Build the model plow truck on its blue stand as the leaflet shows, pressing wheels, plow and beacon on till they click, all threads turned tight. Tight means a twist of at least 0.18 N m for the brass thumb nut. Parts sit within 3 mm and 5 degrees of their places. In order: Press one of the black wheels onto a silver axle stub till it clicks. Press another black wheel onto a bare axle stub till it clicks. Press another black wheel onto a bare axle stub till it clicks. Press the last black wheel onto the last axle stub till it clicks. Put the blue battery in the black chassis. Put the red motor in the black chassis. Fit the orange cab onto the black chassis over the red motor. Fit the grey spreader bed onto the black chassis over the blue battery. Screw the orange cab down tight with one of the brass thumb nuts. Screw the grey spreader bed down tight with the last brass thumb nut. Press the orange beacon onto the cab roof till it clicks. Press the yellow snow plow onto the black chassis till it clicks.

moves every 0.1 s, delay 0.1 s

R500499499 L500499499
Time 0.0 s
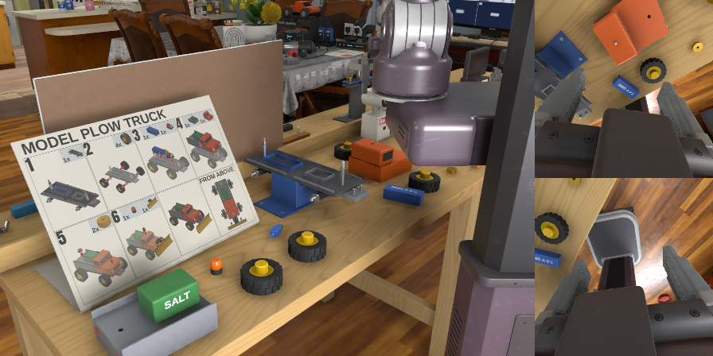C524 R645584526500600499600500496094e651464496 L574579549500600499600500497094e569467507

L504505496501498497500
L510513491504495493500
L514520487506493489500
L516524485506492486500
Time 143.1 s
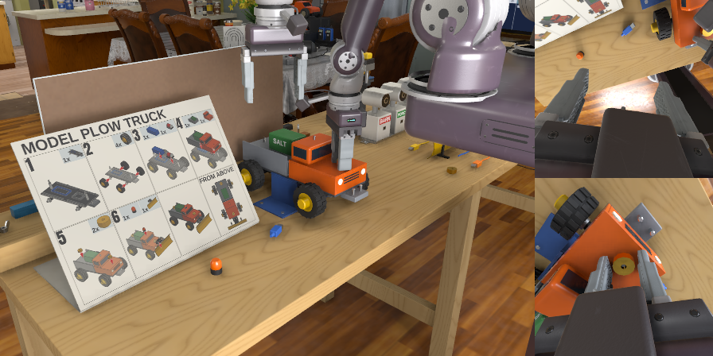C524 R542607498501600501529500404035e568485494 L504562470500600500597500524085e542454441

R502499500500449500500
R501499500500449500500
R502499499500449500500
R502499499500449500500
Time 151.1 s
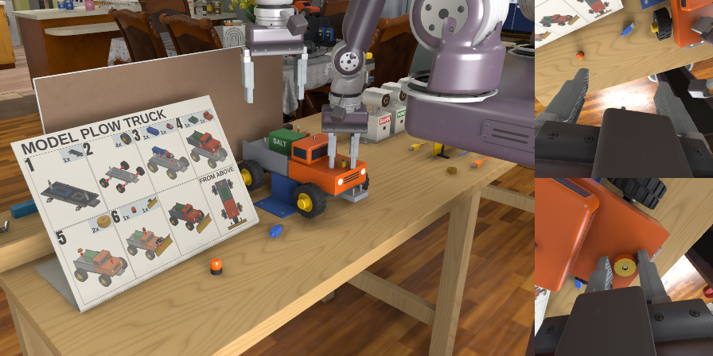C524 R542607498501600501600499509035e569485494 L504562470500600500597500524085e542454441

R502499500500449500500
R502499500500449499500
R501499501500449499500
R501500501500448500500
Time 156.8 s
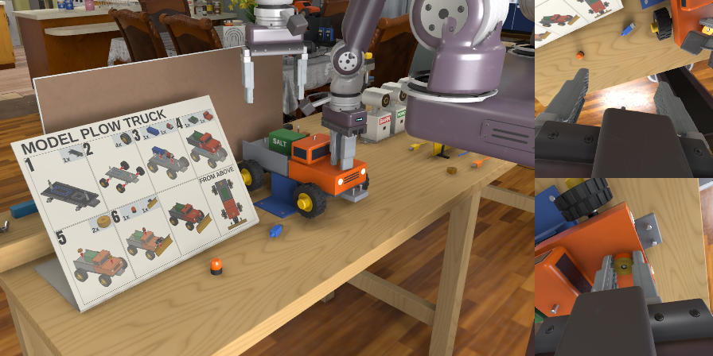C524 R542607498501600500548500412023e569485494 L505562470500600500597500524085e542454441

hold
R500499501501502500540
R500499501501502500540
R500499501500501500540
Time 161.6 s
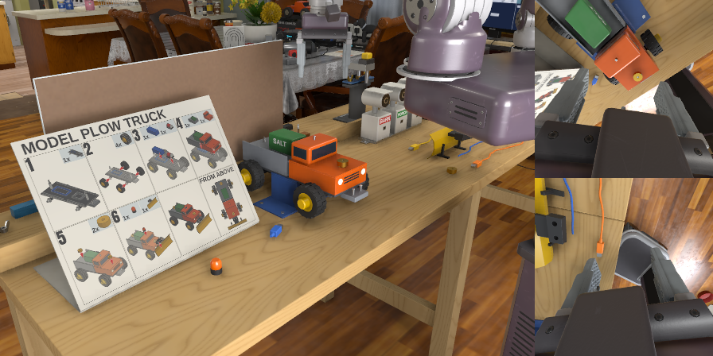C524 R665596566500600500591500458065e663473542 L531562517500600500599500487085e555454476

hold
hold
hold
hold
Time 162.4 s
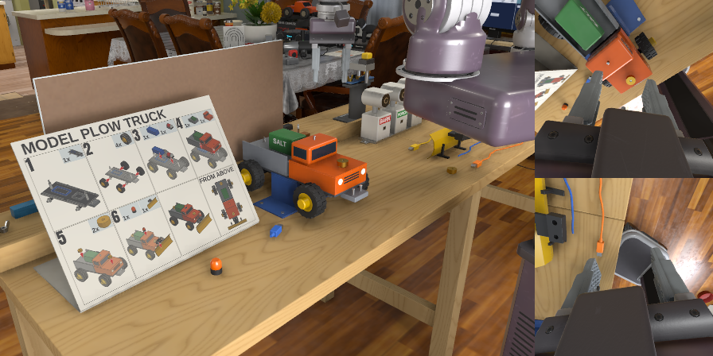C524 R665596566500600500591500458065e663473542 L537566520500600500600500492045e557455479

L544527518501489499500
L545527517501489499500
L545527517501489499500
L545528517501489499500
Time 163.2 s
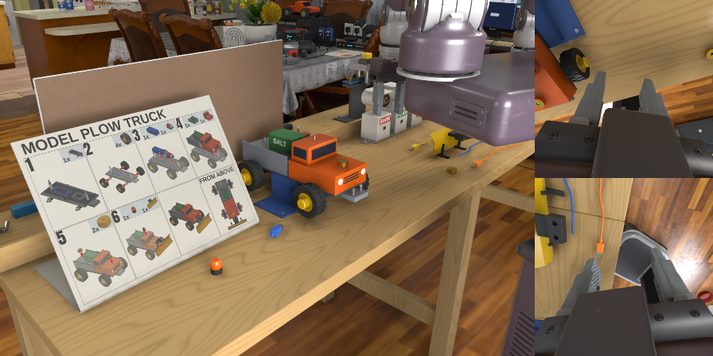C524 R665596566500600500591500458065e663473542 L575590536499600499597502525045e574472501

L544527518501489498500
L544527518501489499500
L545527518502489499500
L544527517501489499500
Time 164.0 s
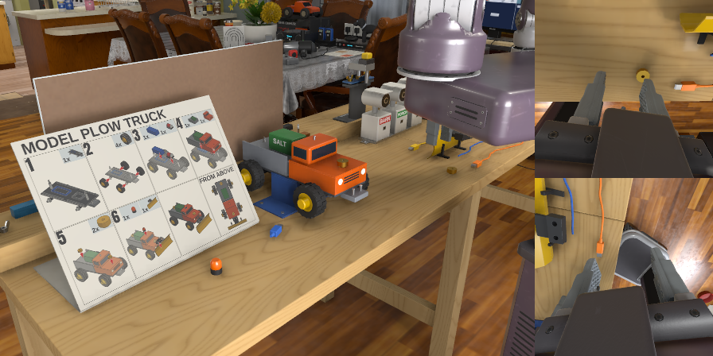C524 R665596566500600500591500458065e663473542 L616616553499600499582501557045e600505515

L518510507
hold
L500499499501499499500
hold
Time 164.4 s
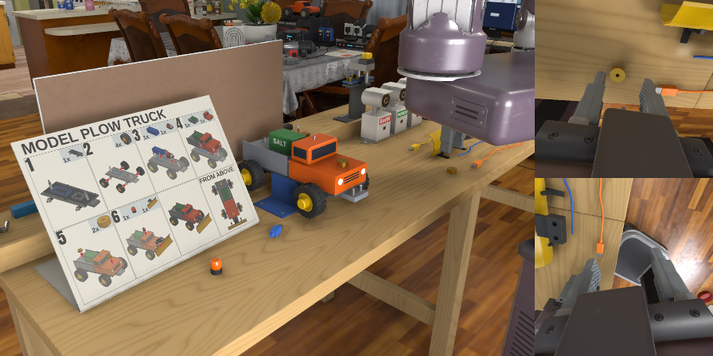C524 R665596566499600500591500458065e663473542 L623620556500600500579501561045e603510515

hold
L501510494
L501520490
L501524490
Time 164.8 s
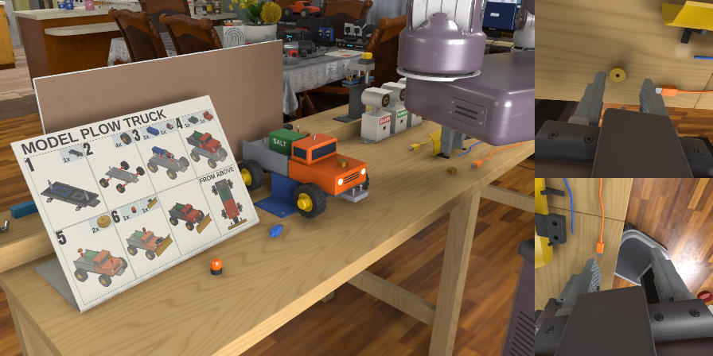C524 R665596566499600500591500458065e663473542 L623624555500600500578500562045e604513515

L501523493
L500522496
L499518498
L499510499
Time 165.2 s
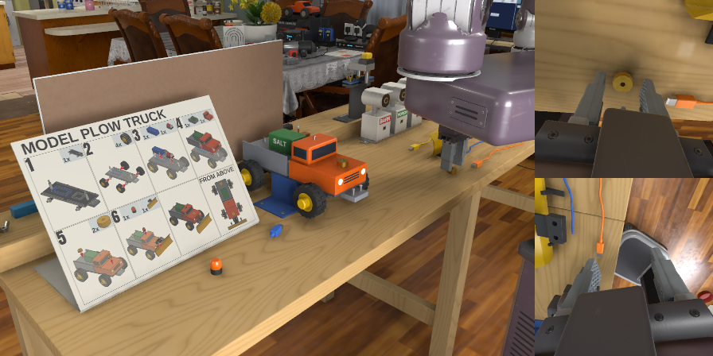C524 R665596566500600500591500458065e663473542 L623633553500600500578500562045e604520515

hold
L500499499
hold
L500499499500501500460
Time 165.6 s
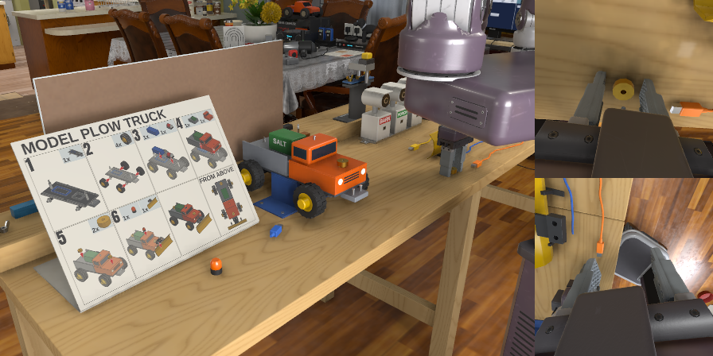C524 R665596566499600500591500458065e663473542 L623636552500600500578500562045e604522515

L500499499500501500460
L499499499501500500469
hold
L499497499
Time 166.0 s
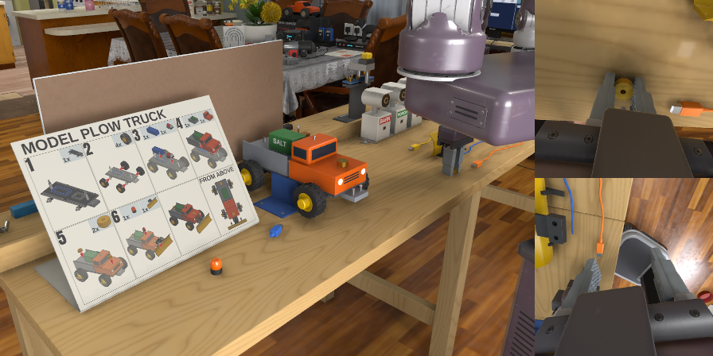C524 R665596566499600500591500458065e663473542 L623636553500600501579500562023e604522515

L497485498500498500500
L491472498500494500500
L477468497499489500500
L462470495499484500500
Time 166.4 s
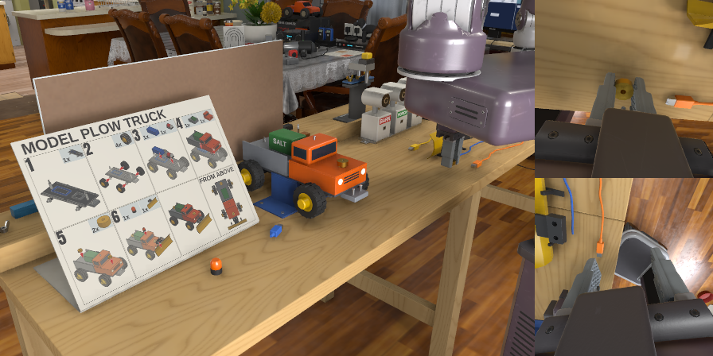C524 R665596566499600500591501458065e663473542 L618626552500600501573499568023e601512515

L453473494499481500500
L450475493499481501500
L450477493499481501500
L450479494500481501500
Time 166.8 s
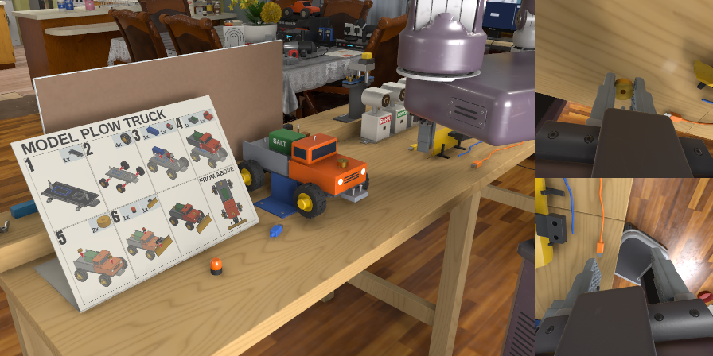C524 R665596566499600500591500458065e663473542 L598615550501600500551500586023e588498515

L450480494500481501500
L450480493499480501500
L449479494499480500500
L449479494500481500500
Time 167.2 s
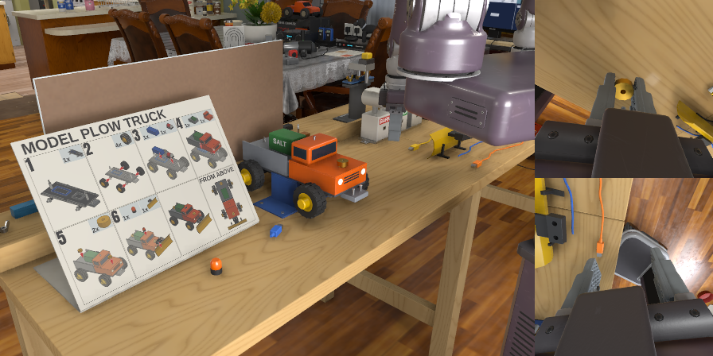C524 R665596566499600500591501458065e663473542 L576607548501600500524500597023e574489513

L449480493500481501500
L449480493499481501500
L449480494499481501500
L449480494500481501500
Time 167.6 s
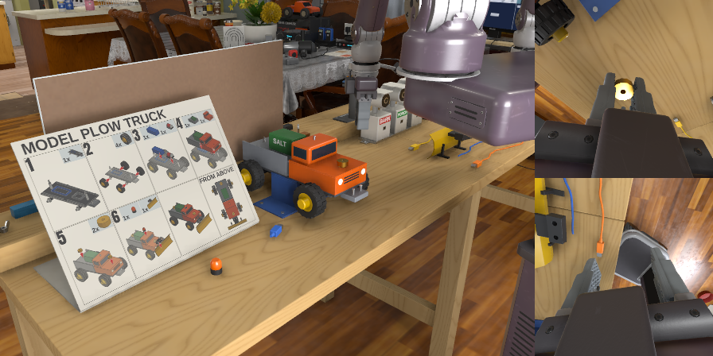C524 R665596566499600500591501458065e663473542 L554598545501600500495500600023e560482509

L449479493500481501500
L449479493500481501500
L449480493499480501500
L449480494499480500500
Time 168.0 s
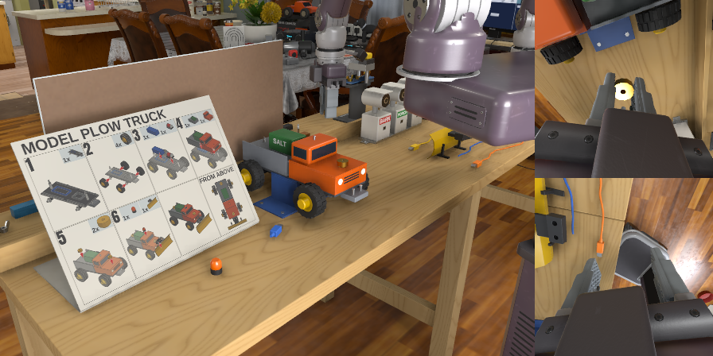C524 R665596566499600500591501458065e663473542 L535591543500600500470500596023e551478505

L449482494499481500500
L448485494500481501500
L447493493500481501500
L449503493500481501500
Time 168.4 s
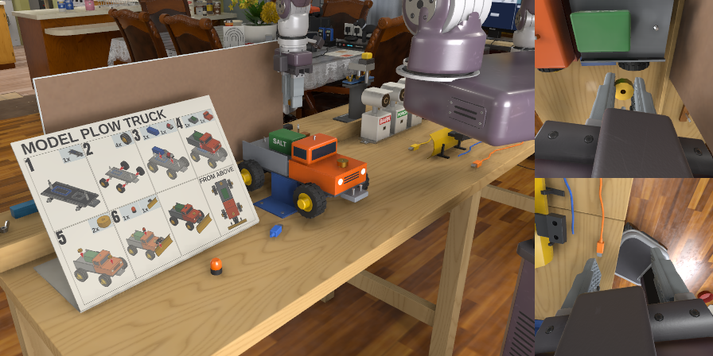C524 R665596566499600500591500458065e663473542 L513584541501600500444501583023e540476500

L457520495500481501500
L468534496500482501500
L481539497500485501500
L492535499501488501500
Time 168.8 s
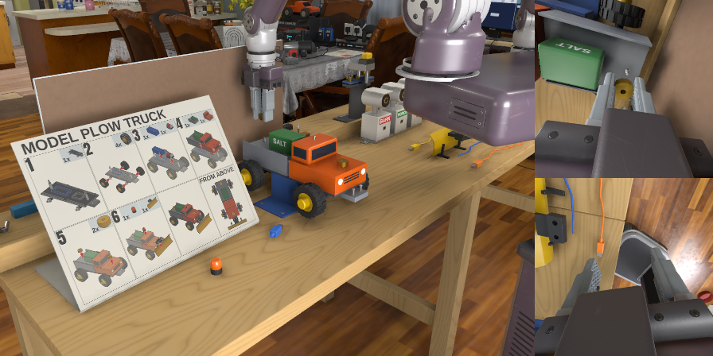C524 R665596566500600500591500458065e663473542 L497594539501600499424502565023e529486501

L499520499
hold
hold
L500499499
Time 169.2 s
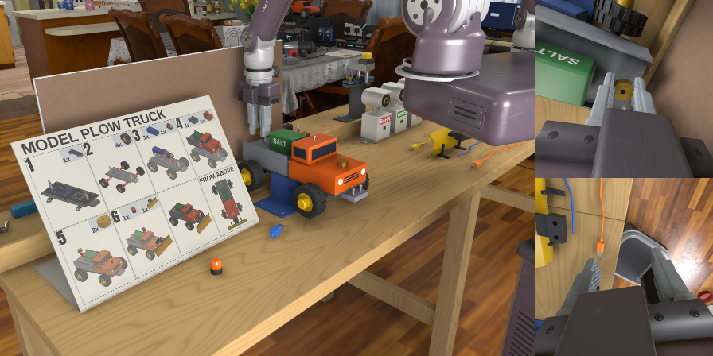C524 R665596566500600500591500458065e663473542 L496602539500600500419500559023e526494503

L500500500
L504503506
L509505510
L507504507
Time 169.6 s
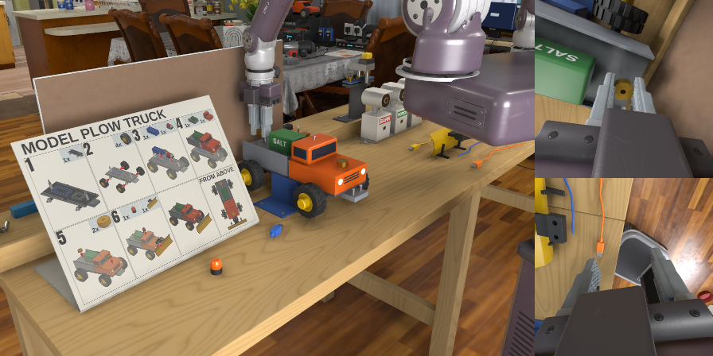C524 R665596566500600500591500458065e663473542 L497603541500600499419501559023e526495504

L502502502500500500500
L500502499
L500503498
L501504499
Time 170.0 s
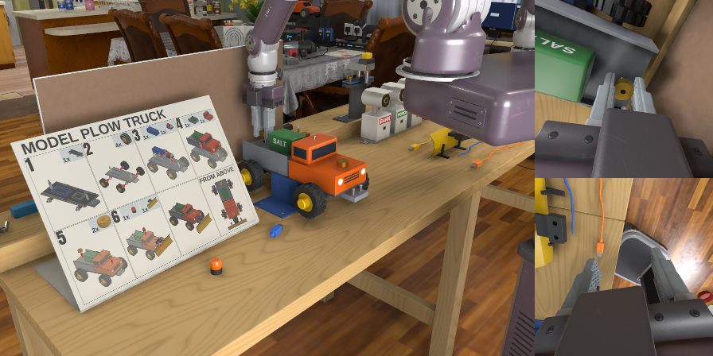C524 R665596566500600500591500458065e663473542 L498605542500600499419501559023e527497505

L501504499
L500502499
hold
hold
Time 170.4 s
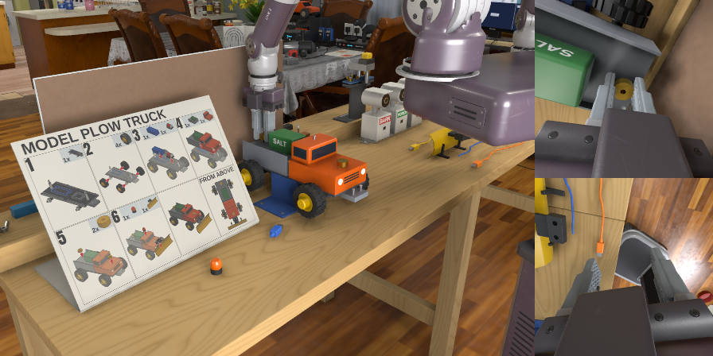C524 R665596566500600500591500458065e663473542 L498606542500600499419501559023e527498505

L500501499
L500502499
L500502500
L500502500500504500500
L500501500500521500500
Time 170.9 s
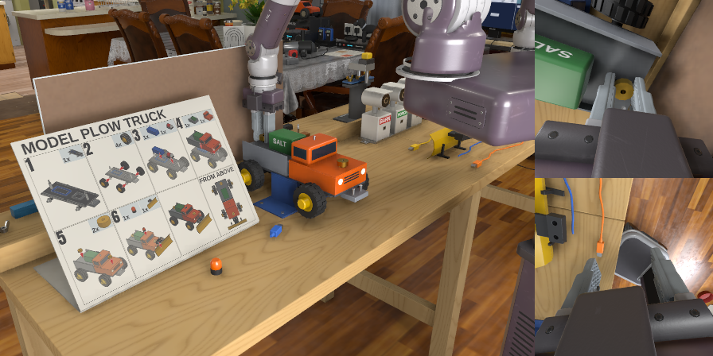C524 R665596566500600500591500458065e663473542 L498607542500600499420501559023e527499506

L500501500500540500500
L500501500500549500500
L500501500500550500500
L500501499500551500500
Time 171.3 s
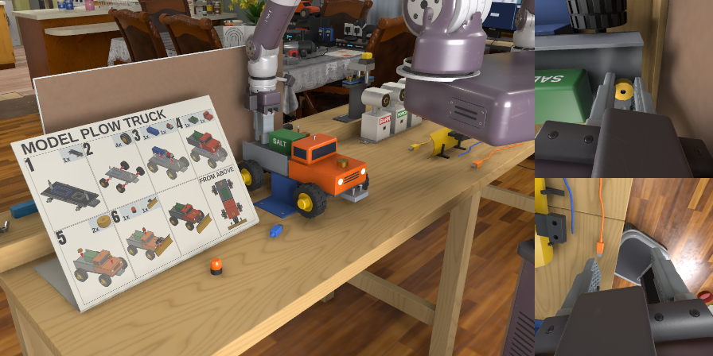C524 R665596566500600500591500458065e663473542 L498607542500600499466501594023e527499506

L500501499500551500500
L501501499499550500500
L501501499499550500500
L500501499500551499500
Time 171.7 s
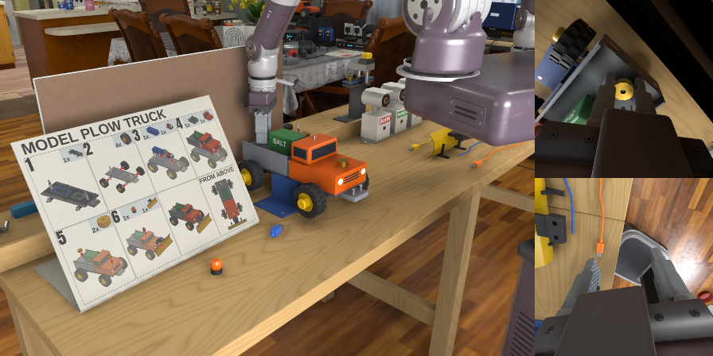C524 R665596566500600500591500458065e663473542 L498607543500600499532501595023e527499506

L501501499499551500500
L500501498499551500500
L500500498500551500500
L500500498500550500500
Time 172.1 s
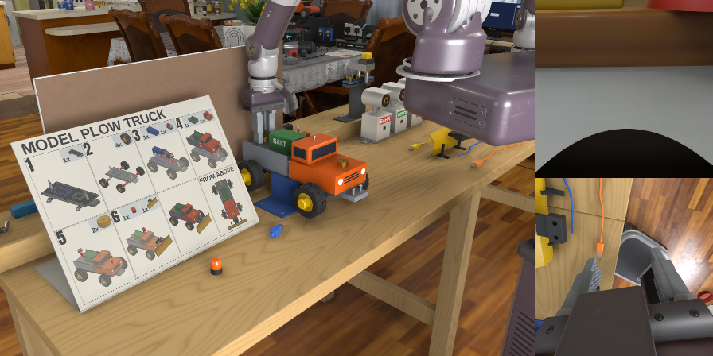C524 R665596566500600500591500458065e663473542 L498607543501600499589500545023e527499506

L500500498499550500500
L500500498500551500500
Re500500502 L500500498500551500500e501504498
L500500498499550500500
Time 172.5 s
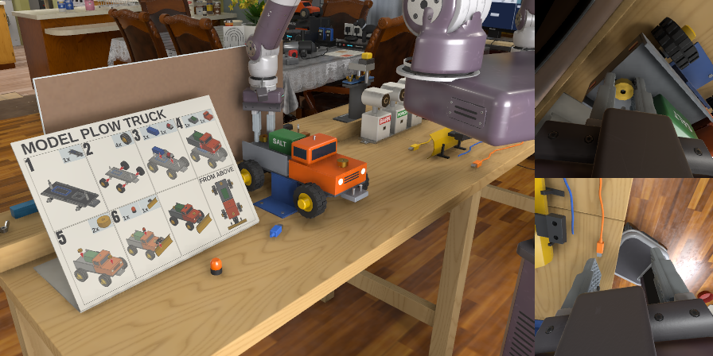C524 R665596566500600500591500458065e663473542 L498608543501600500596499471023e527499506

L500500498499550500500
L499500498500551500500
L499500498500547500500
L499500499500529500500
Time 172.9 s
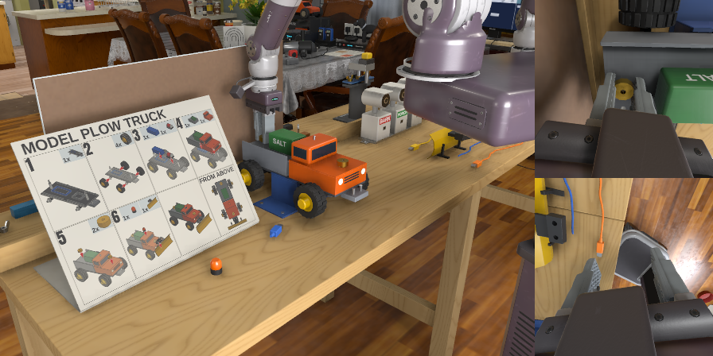C524 R665596566500600500591500458065e663473543 L498608543501600499548499412023e527499505

L499500499500510500500
hold
hold
L499500499500500500512
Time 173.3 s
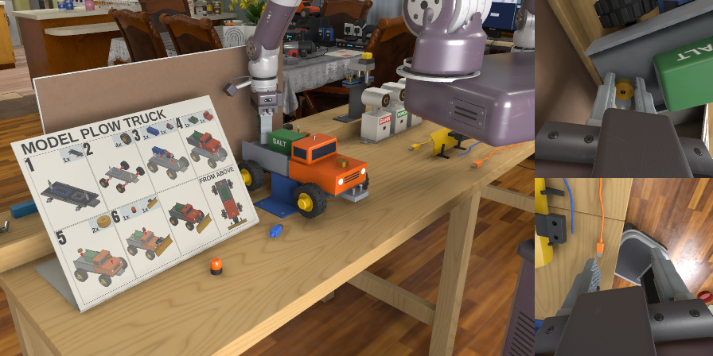C524 R665596566500600500591500458065e663473543 L498608542501600499524499403023e527499505

hold
hold
hold
L501499499500488500500
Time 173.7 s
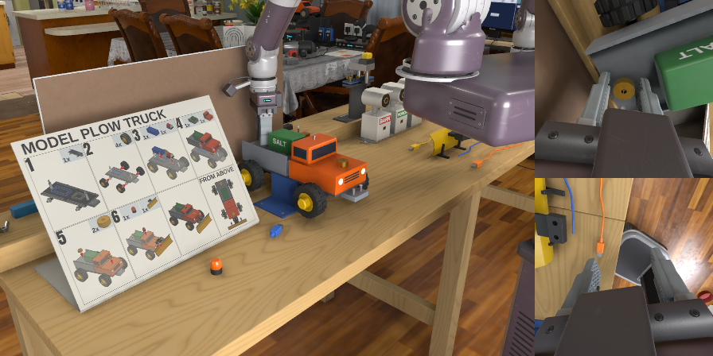C524 R665596566500600500591500458065e663473543 L498608543501600499524499403035e527499505

L501499499500467500500
L501499499500453500500
L500499499500449500500
L500499499500449500500
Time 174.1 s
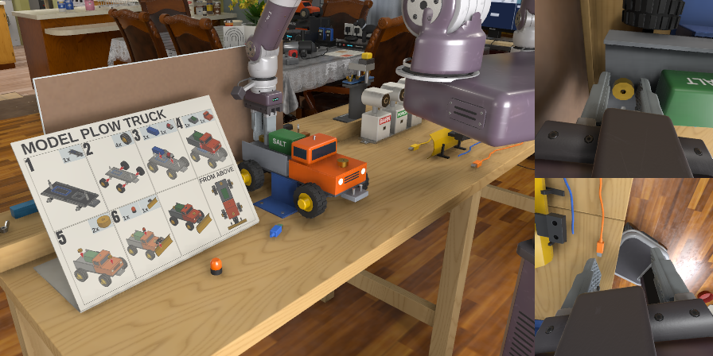C524 R665596566500600500591500458065e663473543 L498608542501600499569499428035e527499505

L500499499500449500500
L500499499500449500500
L500499499500449500500
L500499499500449501500
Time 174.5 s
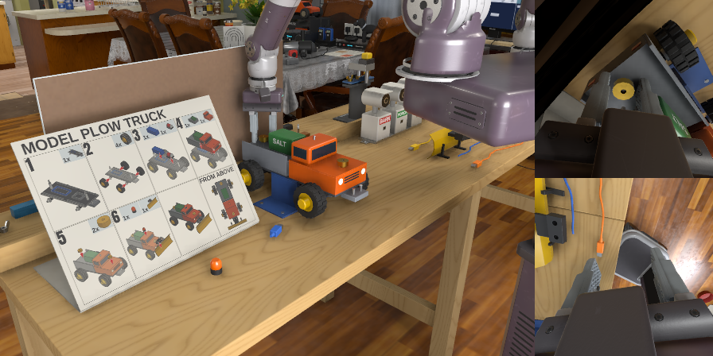C524 R665596566500600500591500458065e663473543 L498608542501600499600499498035e527499506

L500499499500448501500
L500499499501449500500
L501500499501449500500
L501500499500449500500
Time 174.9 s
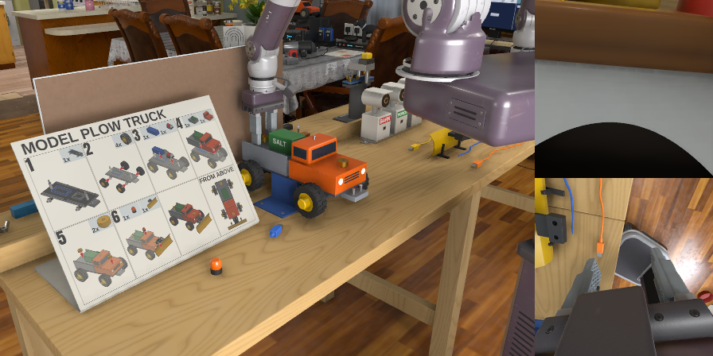C524 R665596566500600500591500458065e663473543 L498608542500600499572500569035e527499506

L500499499500449500500
L500499499500449500500
L500499499501449500500
L500499499501460500500
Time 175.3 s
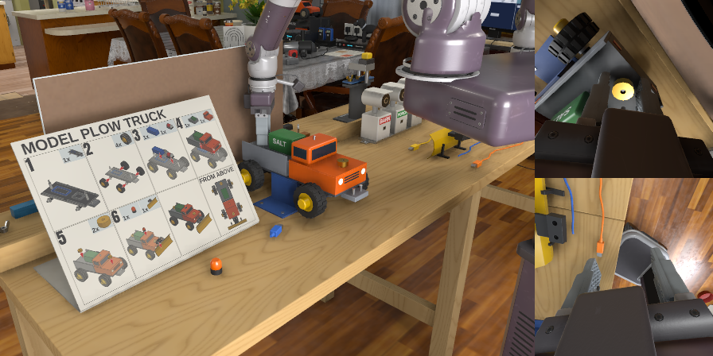C524 R665596566500600500591500458065e663473543 L498608542501600499502501600035e527499506

L500499499500481500500
L501499499
hold
hold
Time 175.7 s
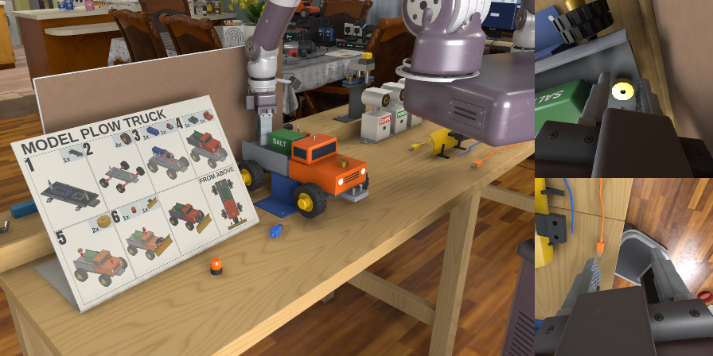C524 R665596566500600500591500458065e663473543 L498608542501600499476501597035e527499506

hold
L500499499500500500465
hold
hold
hold
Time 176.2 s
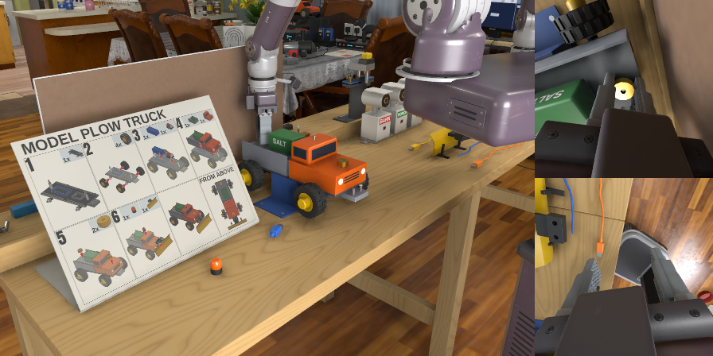C524 R665596566500600500591500458065e663473543 L498608542501600499476501597023e527499506

L500499499500504500500
L500499500500522500500
L500499500500541500500
L500499500500550500500
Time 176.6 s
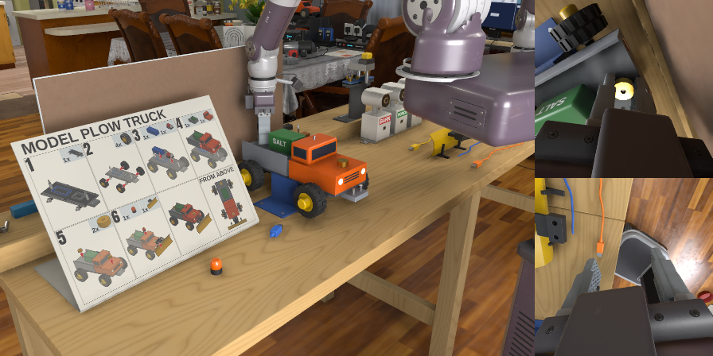C524 R665596566500600500591500458065e663473543 L498608542500600499499501600023e527499506

L500499500500551500500
L500499500500551500500
L500499499500551500500
L500499499500552500500
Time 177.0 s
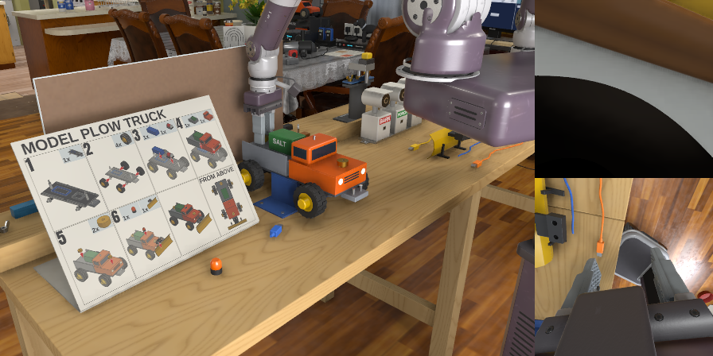C524 R665596566500600500591500458065e663473543 L498608542500600499576500565023e527499506

L500499499500552500500
L500499499500551500500
L500499500499551500500
L500499500499551500500
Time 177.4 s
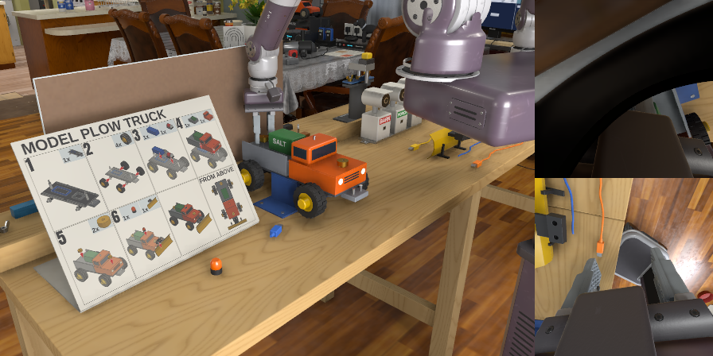C524 R665596566500600500591500458065e663473543 L498608542500600499600499492023e527499506

L500499500500551500500
L500499500500551500500
L500499499500551500500
L501499499500552500500
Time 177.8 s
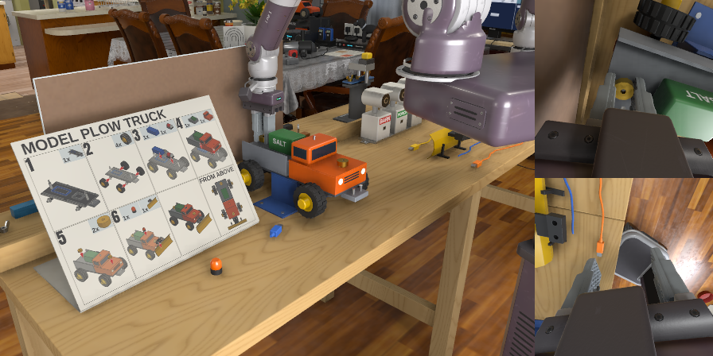C524 R665596566500600500591500458065e663473543 L498608542500600499572499431023e527499506

L501499499500548500500
L501499499500529500500
L500499499500510500500
hold
